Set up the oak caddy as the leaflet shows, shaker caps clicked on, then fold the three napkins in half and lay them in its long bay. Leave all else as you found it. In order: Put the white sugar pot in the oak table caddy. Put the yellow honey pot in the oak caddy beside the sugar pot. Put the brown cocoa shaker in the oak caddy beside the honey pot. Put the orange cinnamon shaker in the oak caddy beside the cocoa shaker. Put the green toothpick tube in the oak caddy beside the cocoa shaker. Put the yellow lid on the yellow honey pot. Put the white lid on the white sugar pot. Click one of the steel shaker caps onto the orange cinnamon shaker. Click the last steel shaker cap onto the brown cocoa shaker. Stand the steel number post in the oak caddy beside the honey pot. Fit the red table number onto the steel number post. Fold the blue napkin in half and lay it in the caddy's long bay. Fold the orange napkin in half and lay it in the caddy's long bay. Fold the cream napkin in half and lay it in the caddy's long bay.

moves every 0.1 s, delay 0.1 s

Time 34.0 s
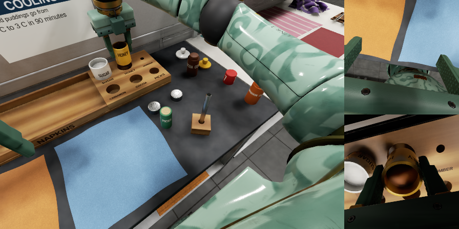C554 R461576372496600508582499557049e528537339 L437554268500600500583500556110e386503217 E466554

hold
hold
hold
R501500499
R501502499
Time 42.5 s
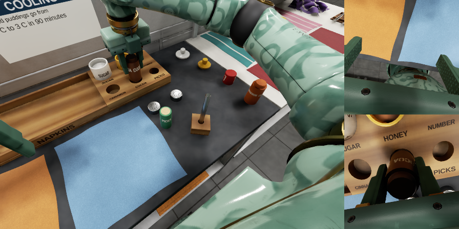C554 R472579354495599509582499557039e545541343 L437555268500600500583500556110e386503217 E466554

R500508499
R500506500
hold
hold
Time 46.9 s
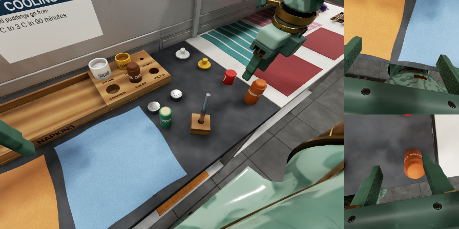C554 R562574338494599508582500557059e626534296 L437555268500600500583500556110e386503217 E466554

R511539498
R503533499e503505493
R501522500e501506498
R501510500
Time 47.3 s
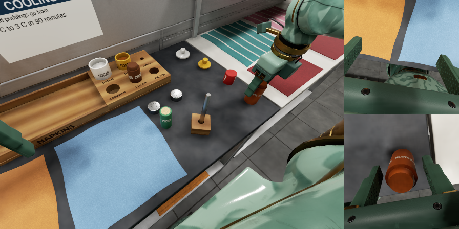C554 R565587337494600508582500557059e628536292 L437554268500600500583500556110e386503217 E466554

hold
R500500499
hold
hold
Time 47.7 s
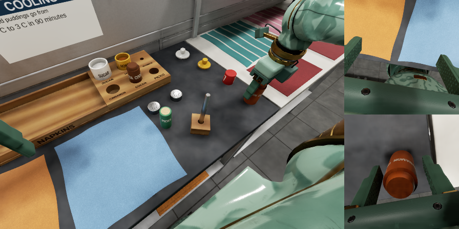C554 R565589337494600508582500557059e628536292 L437555268500600500583500556110e386503217 E466554

hold
R500500500500501500493
R499500500
R499499499500500500493
R500499499
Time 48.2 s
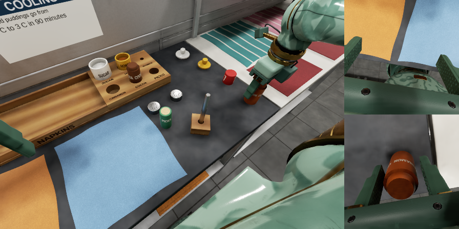C554 R565588337495600508582500557047e627536292 L437555268500600500583500556110e386503217 E466554

R501500499500500500493
R500500500
R500499500500500500493
hold
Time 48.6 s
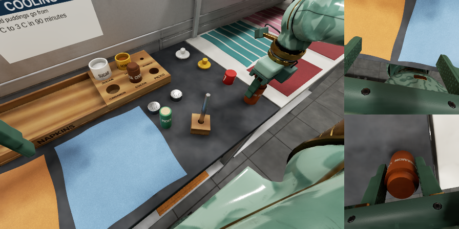C554 R565589337495600508582500557039e627536292 L437555268500600500583500556110e386503217 E466554

hold
R499489500
R495478500500500500493
R485471501500500500504
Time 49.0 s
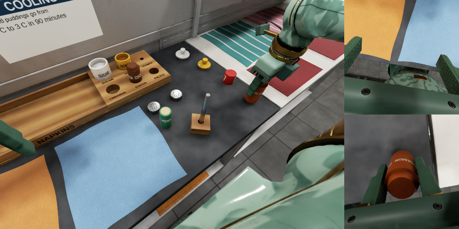C554 R564585337495600508582500557039e627536292 L437555268500600500583500556110e386503217 E466554

R474469502
R468470504
R465473503
R461480501
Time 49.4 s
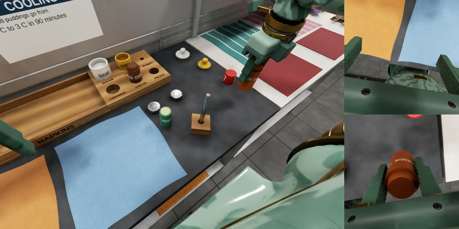C554 R554573339495600508582500557039e622534303 L437555268500600500583500556110e386503217 E466554

R458488498
R456494497
R455498496e462498535
R454499495
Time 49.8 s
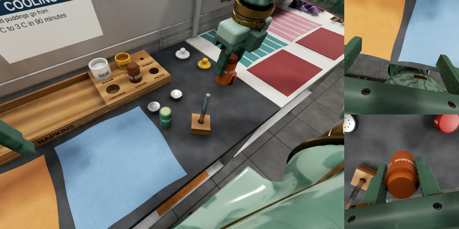C554 R535568338495600508582499557039e608535321 L437555268500600500583500556110e386503217 E466554

R454498495
R454499495
R455499495
R455499495
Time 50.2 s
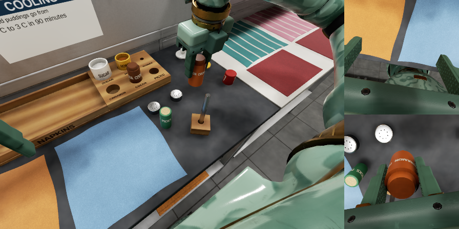C554 R515568337495600509582499557039e590533334 L437555268500600500583500556110e386503217 E466554

R455499495
R454499496
R455499496500499500500
R455499496e453500506
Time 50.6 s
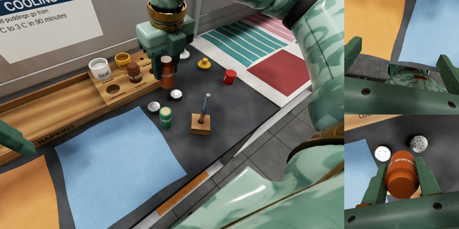C554 R496568335495600509582499557039e570531341 L437555268500600500583500556110e386503217 E466554

R455499496e454502503
R455500496
R456500498
R458504506
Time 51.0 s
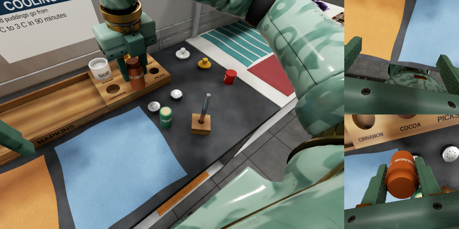C554 R474567334496600508582499557039e545530342 L437555268500600500583500556110e386503217 E466554

R461509515
R466516520
R471519520e474521493
R481519515
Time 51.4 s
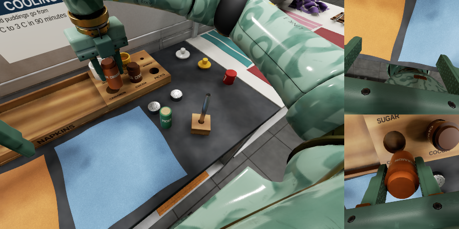C554 R459573341496600508582499557039e531536340 L437555268500600500583500556110e386503217 E466554

R491516509
R498509504
hold
hold
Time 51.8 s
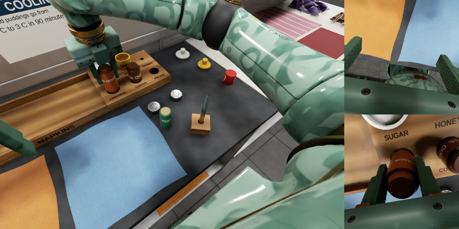C554 R456578343495600509582499557039e529540339 L437555268500600500583500556110e386503217 E466554

hold
R500501501
R500503500
R500506500
R501508499
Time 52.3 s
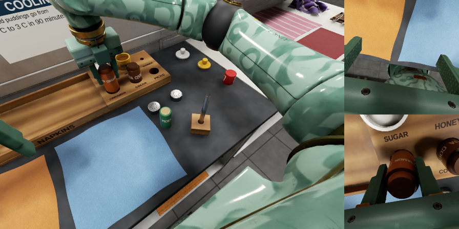C554 R456579343495599509582499557039e529540339 L437555268500600500583500556110e386503217 E466554

hold
R501501500
R500499500
hold
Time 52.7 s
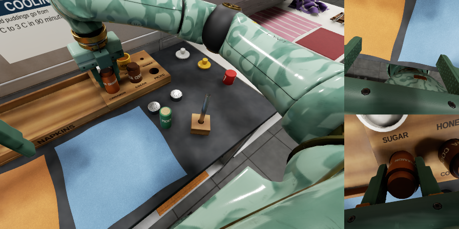C554 R456581343495599509582499557039e529542339 L437555268500600500583500556110e386503217 E466554

R500500499
R501503499
R501507499
R500509500
R500508500
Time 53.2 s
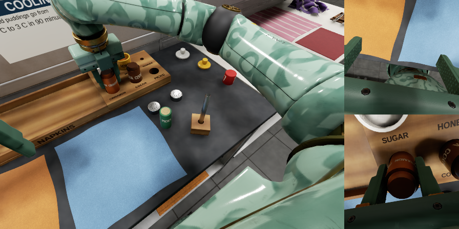C554 R456583343495599509582499557039e529543339 L437555268500600500583500556110e386503217 E466554

R500505499
R501501499
hold
hold
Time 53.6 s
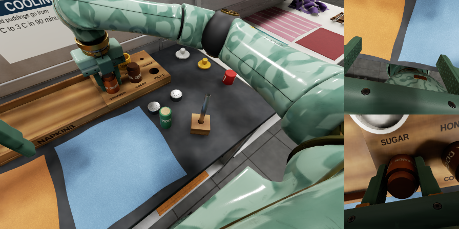C554 R456585343495599509582499557039e529545339 L437555268500600500583500556110e386503218 E466554

R500500500500501500514
R500499500
hold
hold
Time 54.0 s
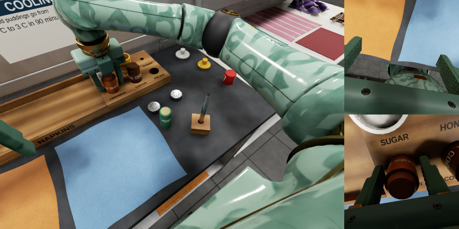C554 R456585343495599509582499557053e529545339 L437555268500600500583500556110e386503218 E466554

hold
R501488499
R501476499
R505467497
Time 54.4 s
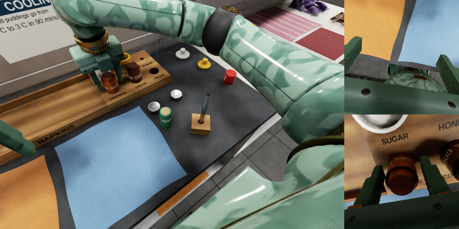C554 R456580343495599509582499557053e529541339 L437555268500600500583500556110e386503217 E466554

R510466493
R521473486e517483505
R531484480
R537493476
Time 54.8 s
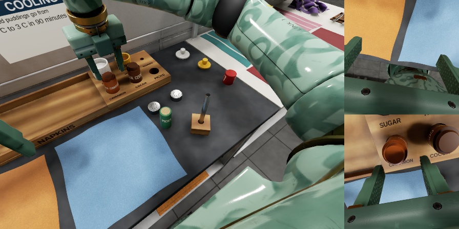C554 R464569338494599510582499557053e537533341 L437555268500600500583500556110e386503217 E466554

R538499474
R538502474
R538503474499500499497e530498503
R539503474e530499502
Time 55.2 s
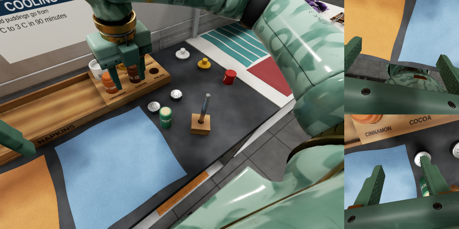C554 R480570327494599510582499557050e550531343 L437555268500600500583500556110e386503217 E466554

R538505474e530500501
R536512476
R532520479
R522531486
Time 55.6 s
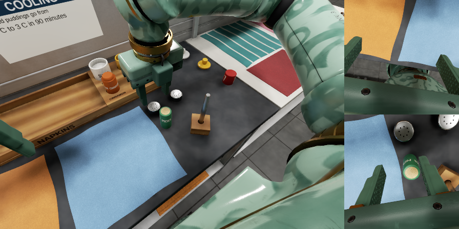C554 R493573318494599509582499557050e559531343 L437555268500600500583500556110e386503218 E466554

R511537493
R504532496
R501522498e502520499
R501510499
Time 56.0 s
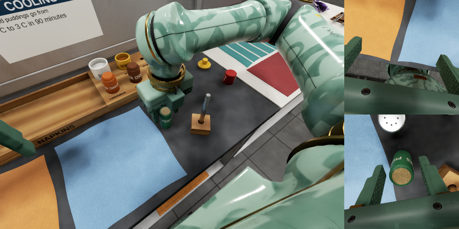C554 R497588315495599509582499557050e564542342 L437555268500600500583500556110e386503217 E466554

hold
R500500500
hold
R500499499500500500496
R500499499
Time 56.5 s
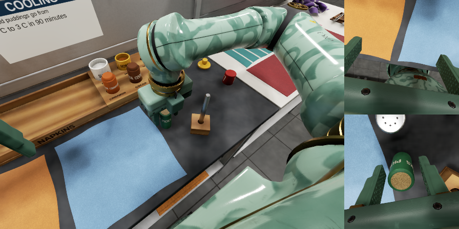C554 R497589315495600509582499557050e564543342 L437555268500600500583500556110e386503218 E466554

R500500499500500500496
R500500500
R500499500500500500496
hold
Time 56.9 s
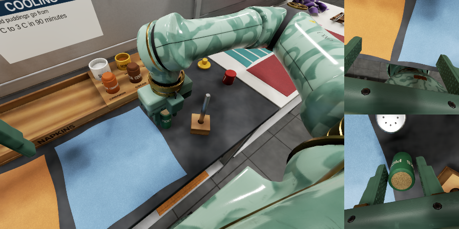C554 R497589315495600508582499557038e564543342 L437555268500600500583500556110e386503218 E466554

R500499499500500501496
hold
R501500500500500500496
hold
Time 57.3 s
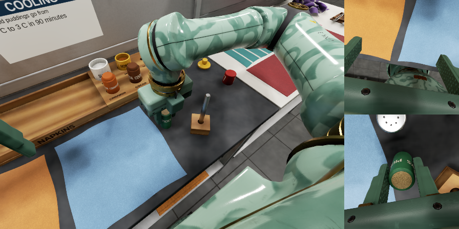C554 R497589315494599508582500557031e565543342 L437555268500600500583500556110e386503218 E466554

R500500500501500500496
hold
R500500500500500500496
R500500500500500500505
